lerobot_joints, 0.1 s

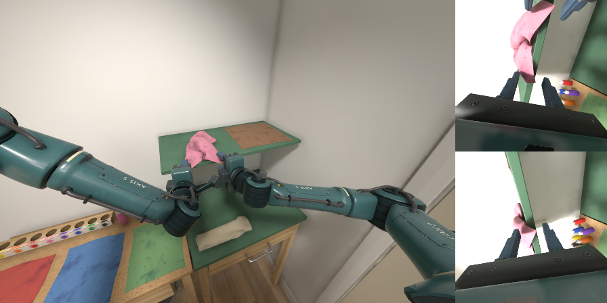R joints 63 43 -77 120 -7 -60 -10, 565 -89 1157, 95 26 -17, -16 -4 -99, 46. L joints 112 9 -129 115 19 -89 42, 541 31 1156, 98 1 -17, -17 -3 -98, 47. Torso joints 508. Base. Head -12 30. Camera 118 -19 1461, 85 -18 -50, -21 -98 0
{"right_j1.pos": 62.7, "right_j2.pos": 42.9, "right_j3.pos": -77.1, "right_j4.pos": 119.7, "right_j5.pos": -6.6, "right_j6.pos": -60.0, "right_j7.pos": -10.2, "right_grip.pos": 42, "left_j1.pos": 111.6, "left_j2.pos": 8.7, "left_j3.pos": -129.3, "left_j4.pos": 115.4, "left_j5.pos": 19.2, "left_j6.pos": -88.7, "left_j7.pos": 42.4, "left_grip.pos": 42, "t1.pos": 508.1, "forward.pos": 0.0, "left.pos": 0.0, "turn_left.pos": 0.0, "pan.pos": -12.0, "tilt.pos": 30.1}

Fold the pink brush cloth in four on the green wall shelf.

{"right_j1.pos": 63.0, "right_j2.pos": 42.4, "right_j3.pos": -77.0, "right_j4.pos": 118.6, "right_j5.pos": -6.2, "right_j6.pos": -59.3, "right_j7.pos": -10.4, "right_grip.pos": 37, "left_j1.pos": 111.8, "left_j2.pos": 8.8, "left_j3.pos": -129.5, "left_j4.pos": 114.7, "left_j5.pos": 19.2, "left_j6.pos": -87.6, "left_j7.pos": 42.2, "left_grip.pos": 37, "t1.pos": 507.7, "forward.pos": 0.0, "left.pos": 0.0, "turn_left.pos": 0.0, "pan.pos": -12.0, "tilt.pos": 30.2}
